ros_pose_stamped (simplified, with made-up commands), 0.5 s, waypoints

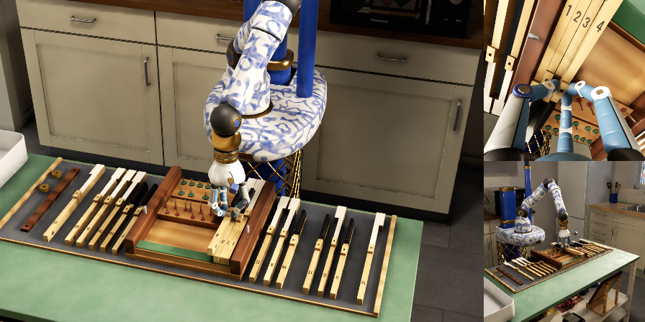R 512 79 82, 11 4 -99, -3 -100 -4, 6, tips 0 -15 145, 6 7 142, -4 7 142. Base. Camera 1909 507 1197, -80 -23 -55, -27 96 1
pose: {position: {x: 0.5124, y: 0.0786, z: 0.0816}, orientation: {x: -0.998, y: 0.018, z: -0.054, w: 0.021}}
gripper: {position: 0.0061}
thumb: {thumb_x: 0.0000, thumb_y: -0.0155, thumb_z: 0.1453}
index: {index_x: 0.0060, index_y: 0.0070, index_z: 0.1424}
middle: {middle_x: -0.0045, middle_y: 0.0072, middle_z: 0.1422}
base: {forward: 0.0000, left: 0.0000, turn_left: 0.000}

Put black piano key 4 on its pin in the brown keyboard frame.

pose: {position: {x: 0.5117, y: 0.0785, z: 0.0826}, orientation: {x: -0.998, y: 0.017, z: -0.054, w: 0.021}}
gripper: {position: 0.0096}
thumb: {thumb_x: 0.0000, thumb_y: -0.0168, thumb_z: 0.1454}
index: {index_x: 0.0072, index_y: 0.0076, index_z: 0.1426}
middle: {middle_x: -0.0055, middle_y: 0.0079, middle_z: 0.1422}
base: {forward: 0.0001, left: 0.0000, turn_left: 0.000}
